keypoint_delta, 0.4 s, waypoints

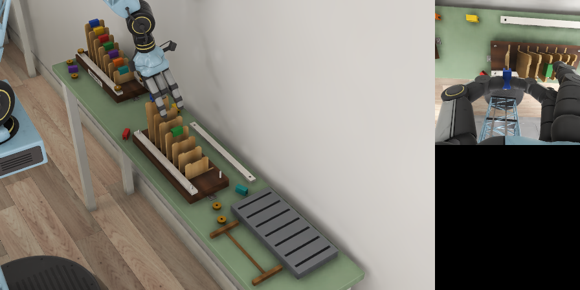R -196 1073 1563, 10 99 7, 57 0 -82, 9, tips 0 -18 158, 30 95 176, 0 14 161, -30 95 176. Base. Camera 1284, 0 63 77, 100 0 0

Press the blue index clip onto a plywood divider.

R501508503505500493495500507t500519488i500500500m500469477r500500500
